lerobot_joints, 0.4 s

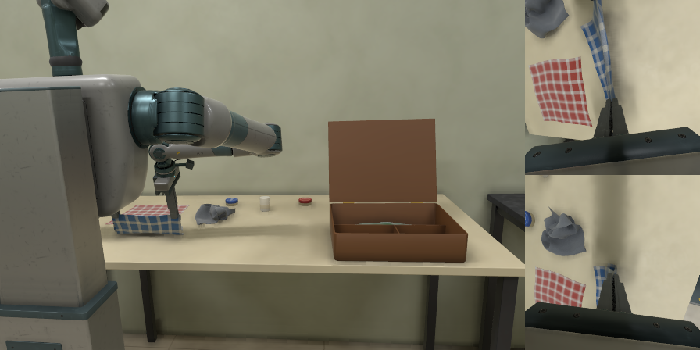R joints 75 23 -94 123 -125 91 10, 511 -35 91, 29 2 -96, -96 -1 -29, 2. L joints 93 42 -119 131 -125 69 9, 509 188 91, 29 -2 -96, -96 -1 -29, 3. Torso joints 752. Base. Camera -785 -544 535, 96 14 -23, 13 -99 -4
{"right_j1.pos": 74.5, "right_j2.pos": 23.1, "right_j3.pos": -94.5, "right_j4.pos": 122.7, "right_j5.pos": -124.8, "right_j6.pos": 90.7, "right_j7.pos": 9.7, "right_grip.pos": 2, "left_j1.pos": 93.5, "left_j2.pos": 41.6, "left_j3.pos": -119.0, "left_j4.pos": 131.3, "left_j5.pos": -124.8, "left_j6.pos": 69.2, "left_j7.pos": 9.2, "left_grip.pos": 2, "t1.pos": 752.1, "forward.pos": 0.0, "left.pos": 0.0, "turn_left.pos": 0.0}

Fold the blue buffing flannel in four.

{"right_j1.pos": 71.1, "right_j2.pos": 22.4, "right_j3.pos": -97.5, "right_j4.pos": 127.5, "right_j5.pos": -131.2, "right_j6.pos": 93.2, "right_j7.pos": 15.6, "right_grip.pos": 2, "left_j1.pos": 89.1, "left_j2.pos": 41.5, "left_j3.pos": -121.1, "left_j4.pos": 136.6, "left_j5.pos": -134.6, "left_j6.pos": 72.8, "left_j7.pos": 16.6, "left_grip.pos": 3, "t1.pos": 750.9, "forward.pos": 0.1, "left.pos": 0.0, "turn_left.pos": 0.0}
